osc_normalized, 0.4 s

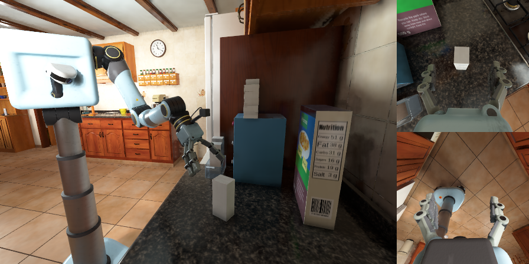R 516 -241 1029, 0 0 -100, 0 -100 0, 104. L 665 394 1044, 65 20 -73, 29 -96 0, 104. Camera 1076 108 1257, -84 50 -21, 52 86 -3

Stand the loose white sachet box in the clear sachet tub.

[0.000, 0.000, 0.000, 0.000, 0.000, 0.000, -1.00, 0.035, 0.012, -0.044, 0.000, 0.000, 0.000, -0.27]
